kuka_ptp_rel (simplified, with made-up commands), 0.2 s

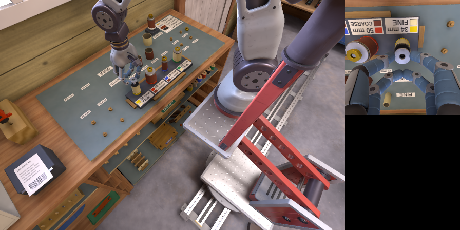R joints -29 19 123 1 37 -60, 667 212 942, 0 0 -100, 3 100 0, 23, tips 18 -19 146, 18 20 146, -18 6 142, -18 -6 142. Torso joints 402. Base. Camera 237 460 1444, 31 -38 -87, -77 -64 1

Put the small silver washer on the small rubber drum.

PTP_REL {A1 -0.08, A2 0.30, A3 0.32, A4 0.01, A5 -0.62, A6 0.07}
GRIP(8.5)
